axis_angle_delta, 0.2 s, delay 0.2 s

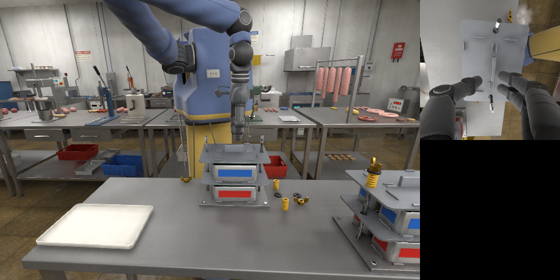R 551 -82 269, -6 0 -100, -93 35 5, 32, tips 0 -28 176, 15 26 178, -15 27 178. Base. Camera 1241 -381 485, -92 25 -31, 27 96 -2

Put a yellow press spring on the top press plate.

position: 7.1 5.5 1.3; rotation: -0.18 0.13 0.97 4.2; gripper: 3.2; thumb: 0.0 0.0 0.0; index: 0.0 0.0 0.0; middle: 0.0 0.0 0.0
base: 0.0 0.0 0.0
